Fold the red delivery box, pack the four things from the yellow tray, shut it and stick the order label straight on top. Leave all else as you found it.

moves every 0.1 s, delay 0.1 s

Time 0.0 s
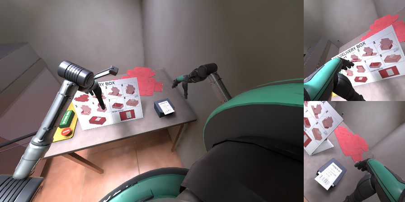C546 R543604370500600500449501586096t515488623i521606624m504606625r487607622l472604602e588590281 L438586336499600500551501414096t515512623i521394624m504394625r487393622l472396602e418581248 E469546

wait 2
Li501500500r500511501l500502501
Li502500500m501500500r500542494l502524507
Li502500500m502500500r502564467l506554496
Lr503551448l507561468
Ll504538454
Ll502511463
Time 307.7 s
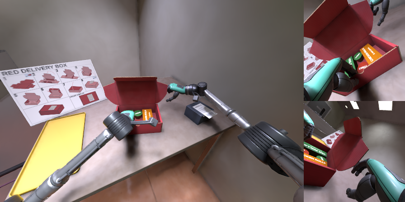C535 R522589386443580520425440526044t515517625i524576626m506576626r490540566l479539560e585565293 L478598331499598519512519402000t515457624i522446625m507446625r490457556l478459551e419592253 E490526

R502501484500501500500
R502501484500502500500
R502501484
R502501484500501500500e519499486
R501501485500501500500
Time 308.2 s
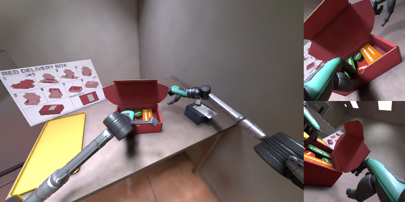C535 R523589377444580522425440528044t515517625i524576626m506576626r490540566l479539560e596568284 L478598331499598518512519402000t515457624i522446625m507446625r490457556l478459551e419592253 E490526

R501502484499502500500
R499503484499503500500
R498503484500505500500
R495503484500505500500i501501499
R493503485500505500500
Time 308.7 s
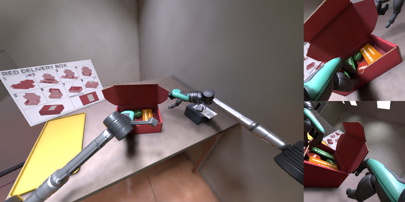C535 R523590369446580525427440533044t515517625i523577626m506576626r490540566l479539560e604567277 L478598331499598518512518402000t515457624i522446625m507446625r490457556l478459551e419593253 E490526

R489501487500504500500
R487500489
R484499492i502500500
R483499495
R482499498i502501501
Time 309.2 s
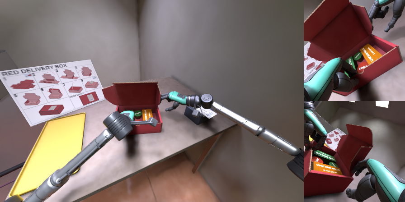C535 R517590364447580527429440537043t515517625i523575624m506576626r490540566l479539560e607566275 L478598331499598518512519402000t515457624i522446625m507446625r490457556l478459551e419593253 E490526

R483499500
R488500501500500500500i501503501
R493501501m501503500
R496501501 L500512499
Rm501505500
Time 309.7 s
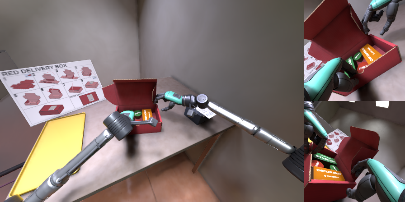C535 R513589364446580528429440537043t515517625i525576625m506573625r490540566l479539560e605567276 L478598332498598519512519403000t515457624i522446625m507446625r490457556l478459551e419593253 E490526

Ri499501500
Ri499500500m501506501
Rm502506501
Rm502507502
hold
